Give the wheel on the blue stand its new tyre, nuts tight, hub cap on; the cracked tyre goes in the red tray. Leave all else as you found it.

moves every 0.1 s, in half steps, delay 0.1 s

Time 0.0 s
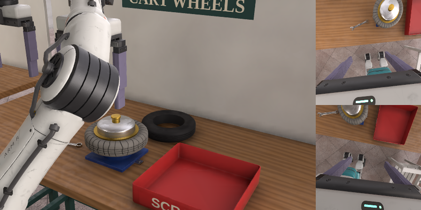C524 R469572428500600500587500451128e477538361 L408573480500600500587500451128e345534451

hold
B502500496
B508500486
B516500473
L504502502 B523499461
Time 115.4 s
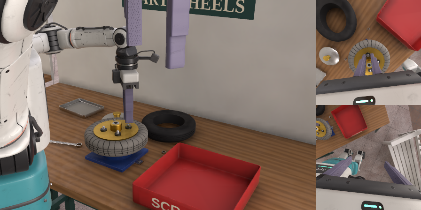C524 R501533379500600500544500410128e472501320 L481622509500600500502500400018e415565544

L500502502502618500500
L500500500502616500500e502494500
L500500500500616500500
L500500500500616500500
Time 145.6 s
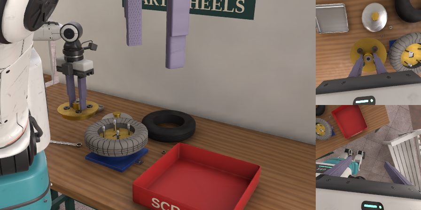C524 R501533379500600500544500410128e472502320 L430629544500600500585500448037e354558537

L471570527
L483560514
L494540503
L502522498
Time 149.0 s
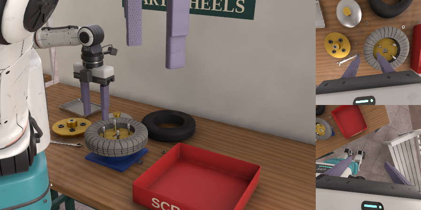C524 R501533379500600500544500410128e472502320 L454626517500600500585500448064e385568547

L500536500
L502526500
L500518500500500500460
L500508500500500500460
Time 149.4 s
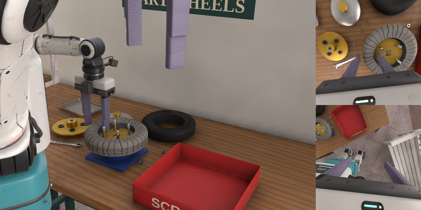C524 R501533379500600500544500410128e472502320 L454633517500600500585500448064e385570546

L500502500500500500460
L500500500
hold
L500500500500500500460
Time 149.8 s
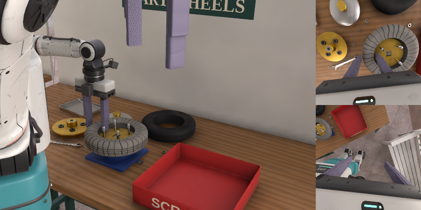C524 R501533379500600500544500410128e472502320 L454634517500600500585500448043e385570546

L500500500500500500490
L500500500500500500490
L500500500500500500490
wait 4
L500486500
L500472500
L502450500
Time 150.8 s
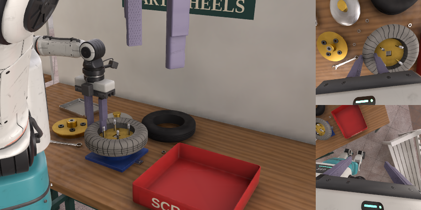C524 R502533379500600500544500410128e472502320 L454633517498600501585502448043e387570547

L502428500
L502420498
L509424495498500496500
L540444475498508496500
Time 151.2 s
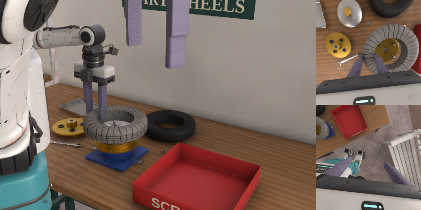C524 R501533379500600500544500410128e472502320 L454618517498600501585502447043e389566547

L573464454498516496500
L592486441498520496500e611496486
L598502439498520496500e600486481
L596510439498520496500e599492471
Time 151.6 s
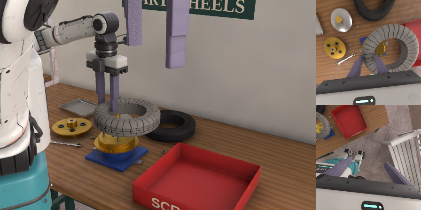C524 R502533379500600500544500410128e472502320 L470613507498600501578502438043e413565544

L598514439497520494500e595500463
L598518439497520494500e590506456
L596518441497520494500e581506453
L596522439495520494500e578508445
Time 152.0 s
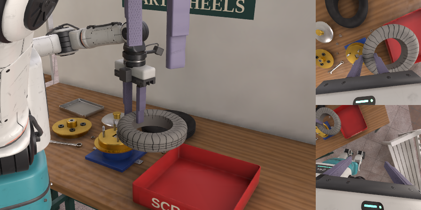C524 R502533379500600500544500410128e472501320 L491617495497600501568503426043e435565534

L596524441495520494500e572508442
L596526441497520494500e569506434
L592528443497518494500e563508431
L579528451495516494500e551510436
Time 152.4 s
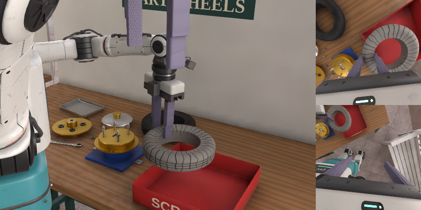C524 R502533379500600500544500410128e472501320 L512623482498600502556503417043e453567518

L558530463498514496500e531510452
L532518480e513508476
L511502495e498502500
hold
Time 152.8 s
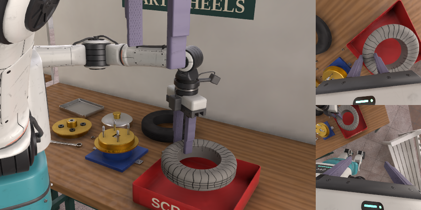C524 R502533379500600500544500410128e472502320 L523629476498600502549503413043e458568511

hold
L502528498494500497500
L504556496
L502560496
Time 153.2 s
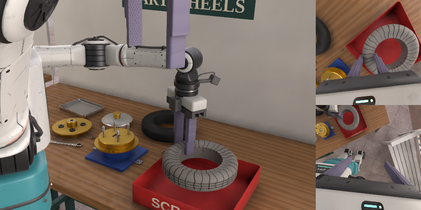C524 R501533379500600500544500410128e472502320 L523633476500600501549501413043e457572511

L502546496
L501532494
L502520496
L500512498
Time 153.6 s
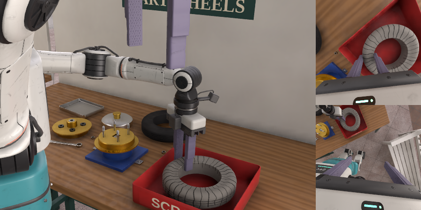C524 R501533379500600500544500410128e472502320 L523644475500600501549501413043e457576510

L500510500498500498517
hold
L500502498
hold
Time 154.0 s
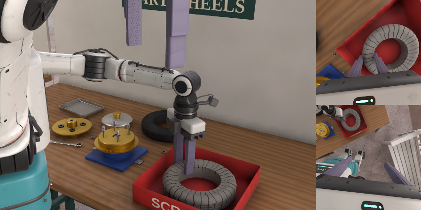C524 R501533379500600500544500410128e472502320 L523645475500600500549500413043e457577510

hold
hold
hold
hold
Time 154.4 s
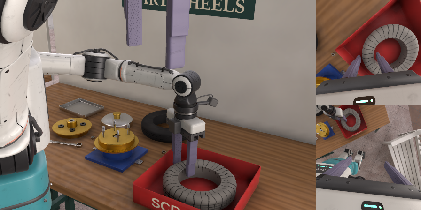C524 R501533379500600500544500410128e472502320 L523645475500600500549500413060e457577510

L500490500
L500476500
L500460500
L499452508500502502504e503468506
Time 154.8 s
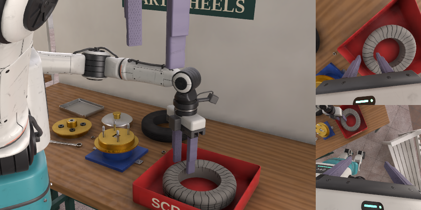C524 R501533379500600500544500410128e472502320 L523641475500600500549500413060e457575511

L494454539500512500500
L490462576500522500500
L487480600500526500500
L486496610500528500500
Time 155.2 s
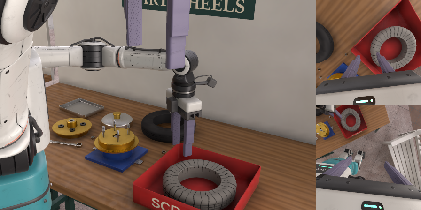C524 R501533379500600500544500410128e472502320 L521633489501600500537500407064e452570519

L483508615500528502500
L483512617500528502500
L485514616500528500500e462496536
L486514612502528500500e471494527
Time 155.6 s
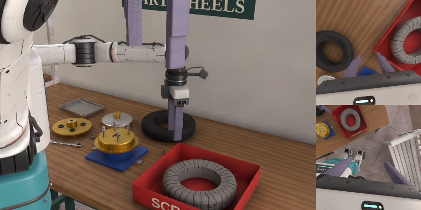C524 R501533379500600500544500410128e472502320 L517635515500600499516499401064e443570528

L487514598502524500500e480500518
L490514576502518500500e483502512
L495508543502510500500e489498507
hold
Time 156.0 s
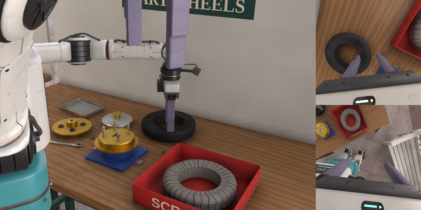C524 R501533379500600500544500410128e472502320 L515638532500600500502500400064e440570531

hold
hold
L502506502
L506516503
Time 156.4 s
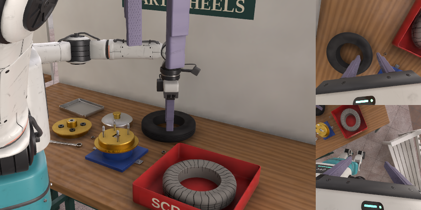C524 R501533379500600500544500410128e472502320 L515638532500600500502500400064e440570531

L504528502
L502536500
L500534500
L500524500500500500460
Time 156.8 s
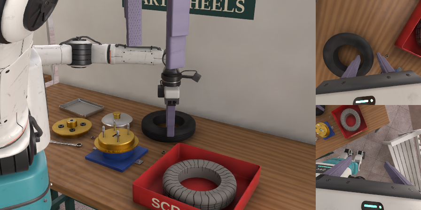C524 R501533379500600500544500410128e472502320 L515645532500600500502500400064e441573529

L500512500500500500460
L500504500500500500460
hold
L500500500500500500460
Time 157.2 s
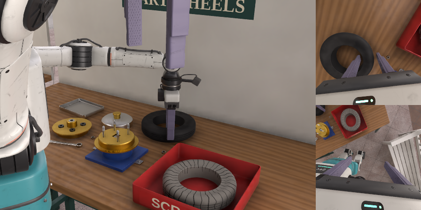C524 R501533379500600500544500410128e472502320 L515646532500600500502500400042e441574529

L500498500500500500460
L500498500500500500490
L500498500500500500490
L500498500500500500490
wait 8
L500492500
L500480500
L498454498500486500500
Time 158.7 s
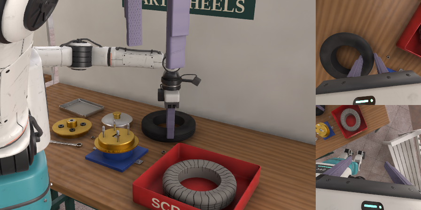C524 R502533379500600500544500410128e472502320 L515646532499600499502499400042e441574529

L496428496504472500500
L486408483506462499500
L476396468504456500500
L463402456504452500500e472460523
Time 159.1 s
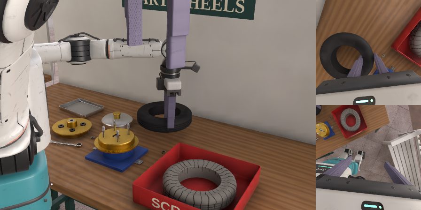C524 R502533379500600500544500410128e472502320 L513630529500600499526499403042e437567533

L453420441502454500500e472466521
L444440428502454502500e476480517
L437454420502454502500e477488515
L432474417502454504500e479496512
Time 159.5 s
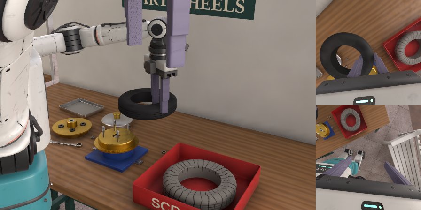C524 R501533379500600500544500410128e472502320 L503615515501600499560499420042e431562537

L432488417500454504500e487498508
L442506430500462504500e491504505
L456516447502472504500
L475512471502484504500
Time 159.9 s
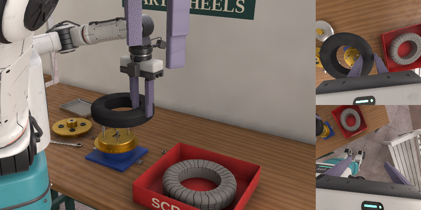C524 R501533379500600500544500410128e472502320 L490614499502600499583498444042e427564539

hold
hold
hold
L498496498503500506500
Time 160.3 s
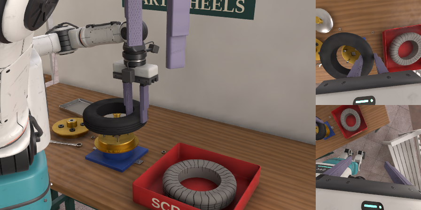C524 R501533379500600500544500410128e472502320 L488615496502600499585498447042e427564539

hold
L498508500
L498532500
L498546498503500506500
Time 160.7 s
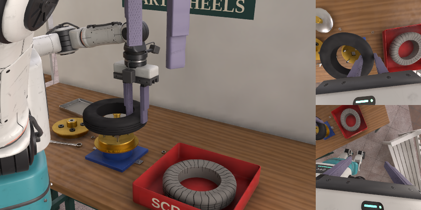C524 R501533379500600500544500410128e472502320 L488618496501600500585499448042e427566539

L498546500
L498540500
L498532500
L498524500
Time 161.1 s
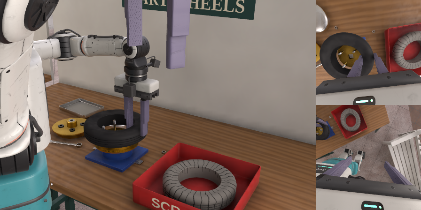C524 R501533379500600500544500410128e472502320 L488628496500600500585500447042e427570539

L498520500
L498516500
L498510500
L498502500
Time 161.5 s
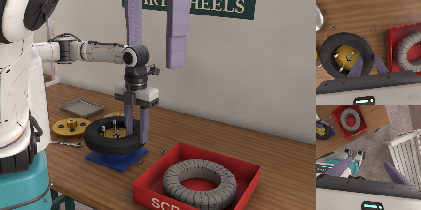C524 R501533379500600500544500410128e472502320 L488634496500600500585500448042e426572538

L498498500
hold
hold
L498502500500500500518
hold
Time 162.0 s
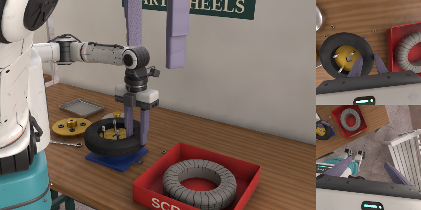C524 R501533379500600500544500410128e472502320 L488634496500600500585500448042e426573539

hold
hold
hold
hold
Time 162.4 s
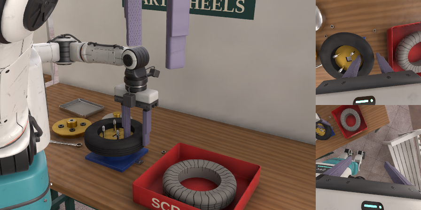C524 R501533379500600500544500410128e472502320 L488634496500600500585500448060e426573539

hold
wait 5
L502484500
L502466500
L500446498
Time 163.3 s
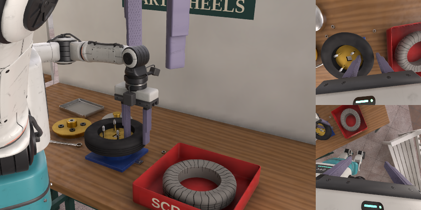C524 R501533379500600500544500410128e472502320 L488630496500600500585500448060e427571538

L492436505e498466504
L465446530e464470520
L436466557e425480534
L418488574
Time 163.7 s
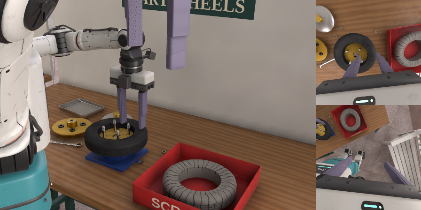C524 R501533379500600500544500410128e472502320 L481619502500600500585500448060e418565543

L412504578
L410516578
L410520576
L412522578
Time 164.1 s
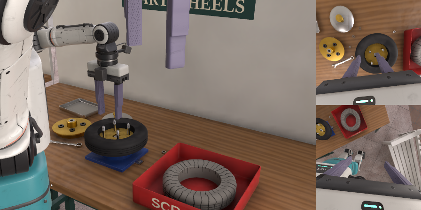C524 R501533379500600500544500410128e472502320 L460622519500600500585499447060e391565547

L414524578
L414528576
L414532576
L414536576
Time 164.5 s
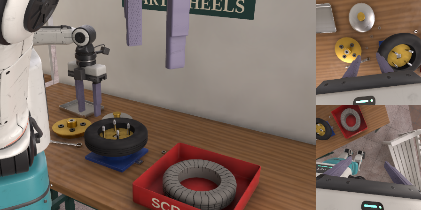C524 R501533379500600500544500410128e472502320 L441628536500600500585500447060e366563542

L420540573
L434544560
L452544542
L476526521
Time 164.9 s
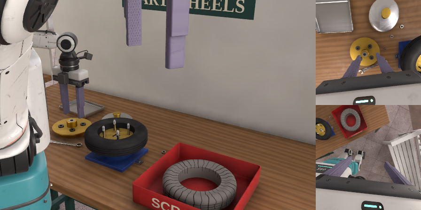C524 R501533379500600500544500410128e472502320 L426637549500600499585500447060e353559536

L493508507
hold
hold
L502520498
L502538498
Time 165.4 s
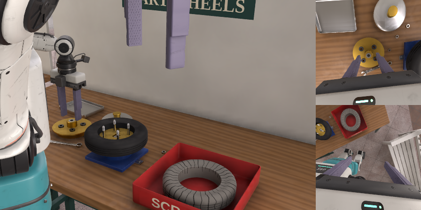C524 R501533379500600500544500410128e472502320 L425639550500600500585500448060e352559536

L500536500
L500524500
L500516498
L500510500500500500460
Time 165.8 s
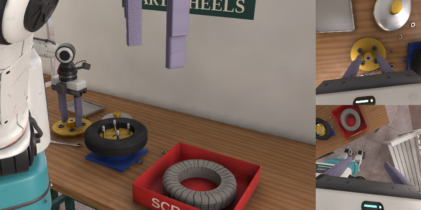C524 R501533379500600500544500410128e472502320 L425646549500600500585500448060e354559537

L500504502500500500460
L500500500500500500460
hold
hold
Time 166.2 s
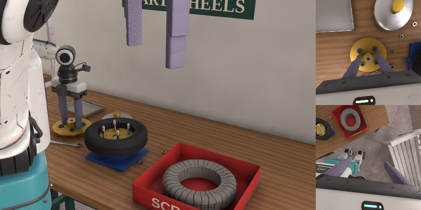C524 R501533379500600500544500410128e472502320 L425647549500600500585500448049e354559537

L500500500500500500461
L502500500
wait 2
L502494500
L502482500
L504454498
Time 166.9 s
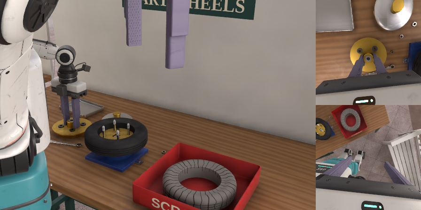C524 R501533379500600500544500410128e472502320 L425647549499600500585500448037e354559537

L509426491
L524406477
L540404463
L557418447
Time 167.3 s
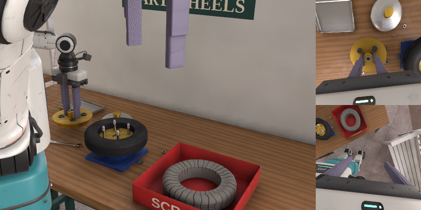C524 R501533379500600500544500410128e472502320 L429630546499600500585500448037e356560538

L565434436
L572450428e582514533
Re502498496 L576464425e594506528
L578474423
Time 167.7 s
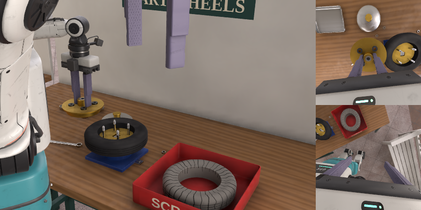C524 R501533379500600500544500410128e472501319 L444618532499600500585501448037e374562545

L580482423
L580490421500500498500
L578494425
L567496434e595500489
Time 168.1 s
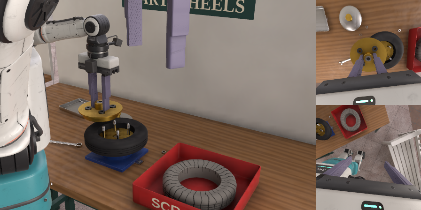C524 R501533379500600500544500410128e472502320 L462616515499600500585501448037e399565547

L553500448e571498488
L529498471e539500492
Le512500497
hold
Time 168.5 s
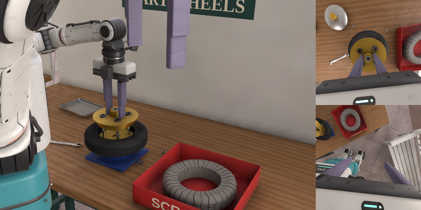C524 R502533379500600500544500410128e472502320 L471616506499600500585501448037e410565545

hold
hold
hold
L498502500
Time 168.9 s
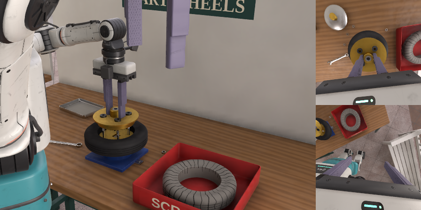C524 R501533379500600500544500410128e472502320 L471616506500600500585500448037e409565545

L498510500
L498512500
L500510500
L500504500
